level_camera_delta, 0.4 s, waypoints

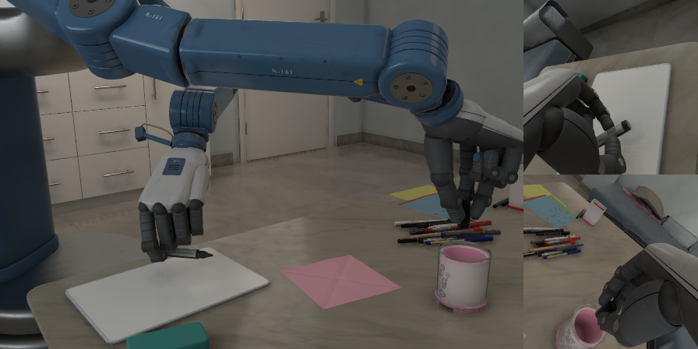R 302 260 743, 13 99 7, 80 -15 58, 6, tips 22 56 175, 34 85 177, 9 82 177, -14 61 80, -31 59 73. L -174 379 847, 2 100 0, 22 0 98, 1, tips 25 -50 154, 27 -81 156, 9 -64 89, -14 -61 79, -31 -59 72. Camera 898, -1 26 97, 100 2 0

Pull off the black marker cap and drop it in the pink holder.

R515520499497502497494t503529488i498485495m499485492r500500499l501499500 L497519499500499502499t503481491i503520489m500500500r500500499l501500500
